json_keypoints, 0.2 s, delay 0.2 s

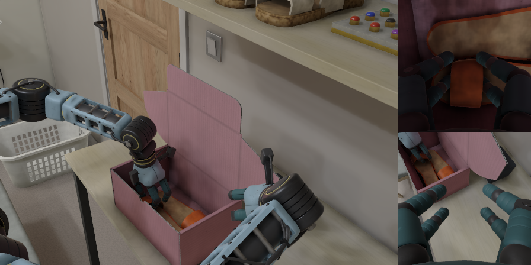R 534 -336 1169, 39 66 -65, 86 -51 0, 45, tips 19 -30 131, 19 31 131, -19 31 131, -19 -31 131. L 526 17 952, 15 1 -99, 2 -100 -1, 27, tips 19 22 131, 19 -21 131, -19 -22 131, -19 23 131. Base. Camera 34 -775 1741, 54 66 -53, 77 -63 0
{"right": {"points": [487.3, -415.0, 1246.1, 506.1, -319.5, 1168.7, 562.2, -352.7, 1168.7], "thumb": [18.6, -30.5, 130.8], "index": [18.6, 30.9, 131.3], "middle": [-18.6, 30.9, 131.3], "ring": [-18.6, -30.9, 131.3]}, "left": {"points": [507.9, 15.2, 1070.5, 526.1, -7.0, 951.6, 525.2, 40.2, 952.0], "thumb": [18.6, 21.9, 130.9], "index": [18.6, -21.4, 131.0], "middle": [-18.6, -22.4, 131.2], "ring": [-18.6, 22.6, 131.2]}, "base": [0.0, 0.0, 0.000]}

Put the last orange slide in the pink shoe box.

{"right": {"points": [486.6, -414.9, 1246.5, 505.3, -319.4, 1169.0, 561.5, -352.7, 1169.1], "thumb": [18.6, -30.7, 130.8], "index": [18.6, 30.9, 130.7], "middle": [-18.6, 30.9, 130.7], "ring": [-18.6, -30.9, 130.7]}, "left": {"points": [505.3, 16.6, 1058.8, 533.2, -6.5, 942.0, 532.3, 40.6, 942.0], "thumb": [18.6, 21.8, 131.3], "index": [18.6, -21.8, 131.1], "middle": [-18.6, -6.0, 126.2], "ring": [-18.6, 7.8, 127.1]}}
